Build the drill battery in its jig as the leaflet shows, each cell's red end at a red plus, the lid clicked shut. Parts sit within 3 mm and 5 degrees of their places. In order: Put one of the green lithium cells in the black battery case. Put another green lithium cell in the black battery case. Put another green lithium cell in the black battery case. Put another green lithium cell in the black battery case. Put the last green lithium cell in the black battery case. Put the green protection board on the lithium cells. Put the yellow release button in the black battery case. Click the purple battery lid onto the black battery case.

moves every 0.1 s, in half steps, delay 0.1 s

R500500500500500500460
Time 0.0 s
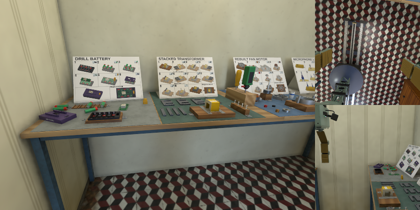C519 R634509353500600500599500516176e621328285

R486502500500496500460
R464502500500492500460
R428506497500484500460
R396508495500476500460
R373512496500470500460
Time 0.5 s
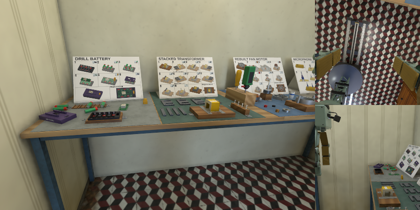C519 R621510352500600500596500527129e614328286

R366512495500468500460
R364510495500468502463
R362510495500468504500
R362510495500468504500
R364512495500466504500
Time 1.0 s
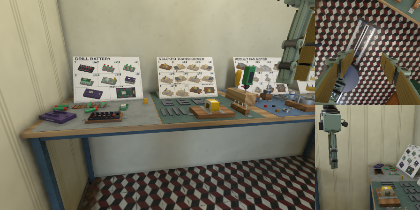C519 R582513351502600500584498555077e592329287

R364512495500466504500
R363512497499468506500
R361512497499468506500
R364512495499468506500
R364510495499468506500
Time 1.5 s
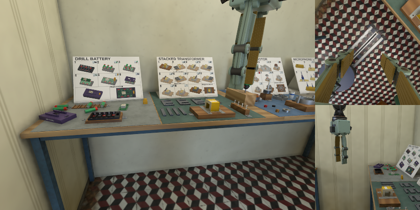C519 R551516350502600500566499575077e571333288

R364510495500468504500
R361512497500468504500
R362512495499468506500
R364512495499466506500
R364512495501466506500
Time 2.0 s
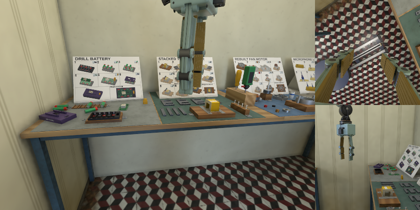C519 R516518348502600500542499591077e550340287

R361512497501468504500
R361512497500468504500
R361512497500468504500
R364512495499468506500
R364512495501468506500
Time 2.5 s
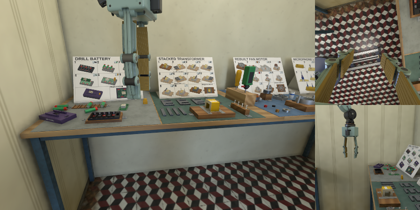C519 R481521347502600499515500599077e529350285

R363512497501468506500
R368514496501468504500
R373510498501470504500
R398508497501476504500
R428508499501484506500
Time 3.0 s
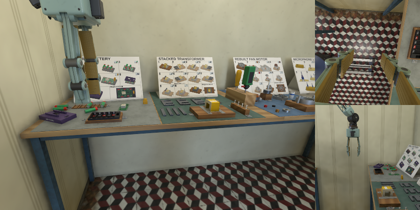C519 R449524346503600500488501599077e511363283

R462504501501490506500
R486502502
R498500502
hold
hold
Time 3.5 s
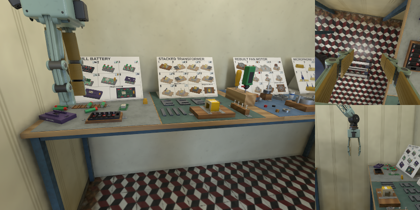C519 R444525346500600500484500599077e509364283

hold
B501500500
B505500500
B514500500
B524500500
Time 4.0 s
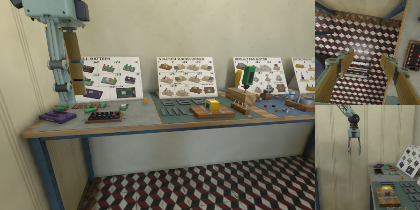C519 R444524347500600501484499599077e509364285

B534500500
B543500500
B551500501
B557499501
B561499501
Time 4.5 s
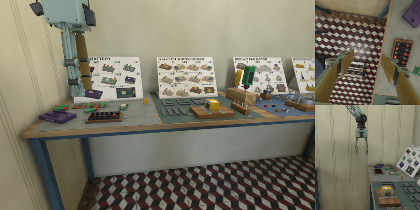C519 R440525370500600500484499599077e505364307

B565500500
B568500500
B569500501
B568500501
B566499501
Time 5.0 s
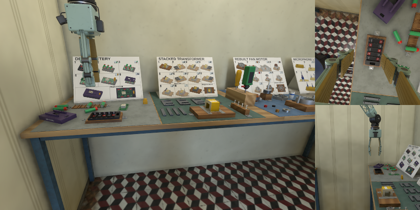C519 R434525403500600500483500599077e500364341

B563499500
B558500500
B551500501
B544499501
B536500500
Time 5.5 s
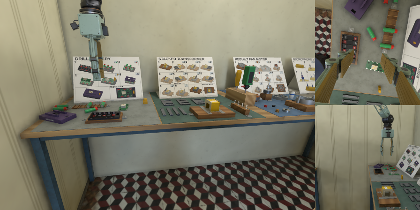C519 R429525431500600500483500599077e495364369

B527500500
B517500500
hold
hold
hold
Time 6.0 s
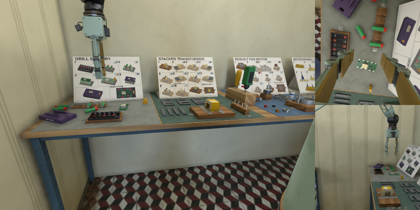C519 R428525439500600500483500599077e494365377

hold
hold
hold
R495518509
R487540521
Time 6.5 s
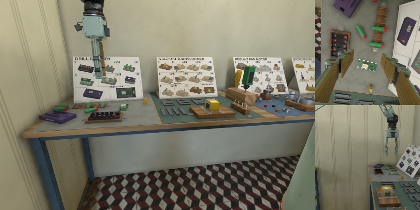C519 R428525439500600500483500599077e493365377

R482576534
R477600539500502500500
R479614536
R485610526
R492584515
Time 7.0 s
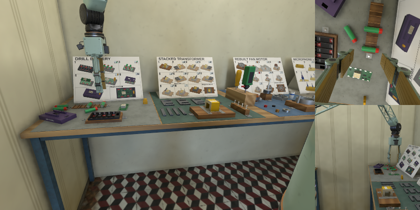C519 R423549448502600498484502599077e485387387

R495556507
R498526502
hold
R500498500
hold
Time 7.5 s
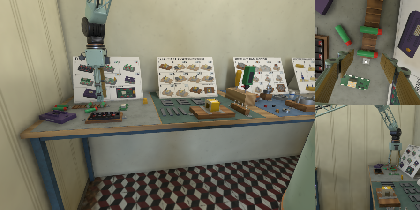C519 R422557449500600500484500599077e483391389

R500504500
R500516500
R500528500
R500530500
R500522500
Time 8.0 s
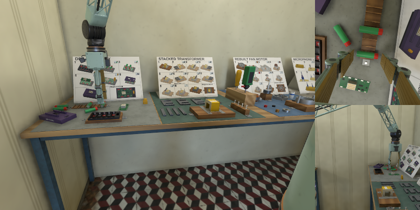C519 R422561449500600500484500599077e483394390

R500512500
hold
hold
R500498500500500500481
hold
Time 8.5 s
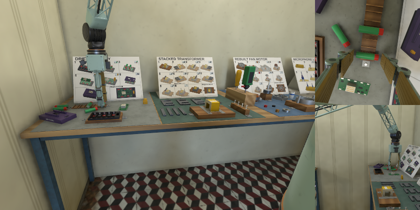C519 R422563449500600500484500599077e482395390

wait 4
R500500500500500500494
hold
hold
R500482500
R503462494
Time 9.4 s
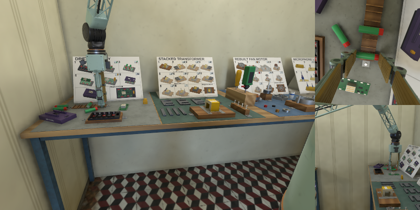C519 R422562449500600500484500599064e482394390

R520446468
R540448438
R558466410
R565484399
R568500394
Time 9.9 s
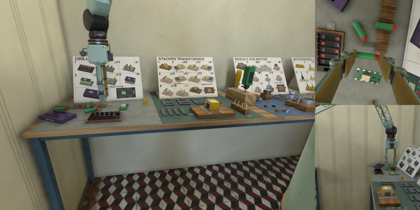C519 R433552432498600502484498599064e488375381

R568502394
R563506399
R558514410
R540524440
R518528472
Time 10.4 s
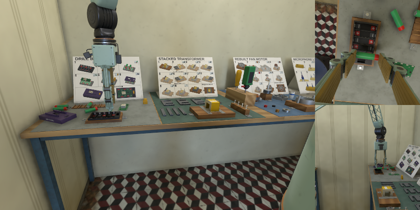C519 R448554409499600502484498599064e489365372

R503522494
hold
R500500500
R500500500500502502500
hold
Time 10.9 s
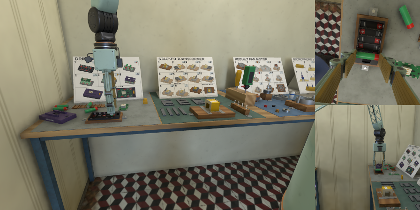C519 R448557408500600500485500599064e488367374

hold
hold
R500504500
R500506500
R500508500
R500508500
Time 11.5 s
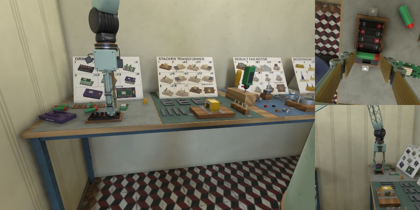C519 R448558408500600499485500599064e488368374

R500510500
R500510500
R500508500502500500500
R500508500
R500508500
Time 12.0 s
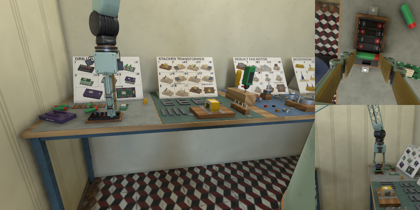C519 R448560408500600500485500599064e487370375

R500508500
R500506500
R500506500500500500510
R500502500500500500508
hold
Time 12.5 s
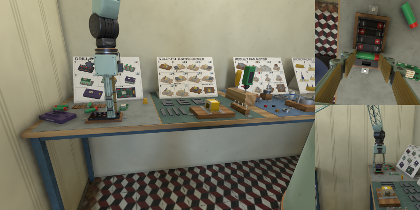C519 R448562408500600500485500599064e486371375

hold
hold
hold
R498482500
R492462503
R458450513
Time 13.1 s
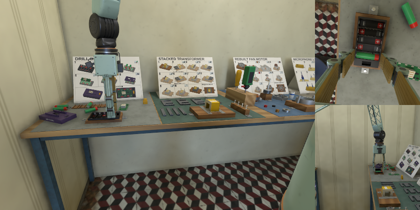C519 R448560408500600500485500599072e487368374

R422458525500500502460
R395478533498500502460
R387492536498500502460
R378502539500500502460
R378504537501500504469
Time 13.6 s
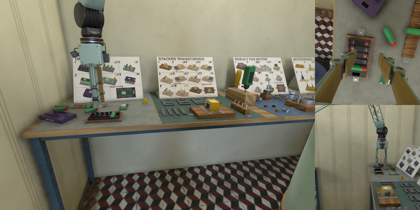C519 R426552415499600499485501599049e480375372

R380502537
R380502537501500508500
R378504537
R382504540
R387508536503498508500
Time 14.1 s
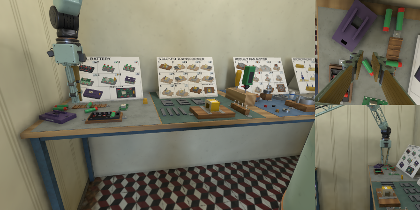C519 R395552425499600498485502599025e468394373

R399516532
R427522523
R456524515
R481516508
hold
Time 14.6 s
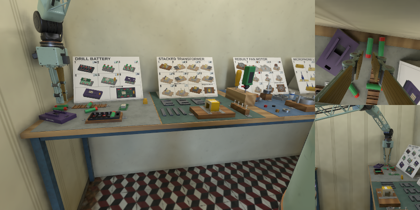C519 R376556431497600498484501599025e462411374

R500502502
hold
R500502500
R500512500
R500524498
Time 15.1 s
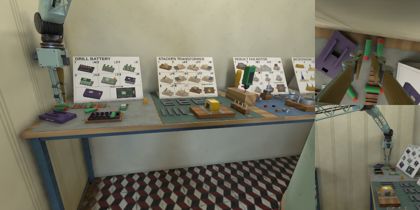C519 R376557431495600499484500599025e462410374

R500536500
R500540500
R500530500
R500520500
hold
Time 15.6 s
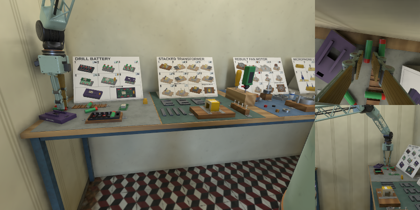C519 R376565431495600499484500599025e461415375

hold
R500500500
R502500500500500502487
hold
hold
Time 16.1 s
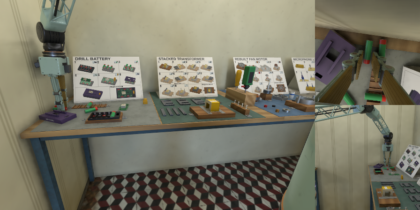C519 R376565431494600499484500599025e461415376

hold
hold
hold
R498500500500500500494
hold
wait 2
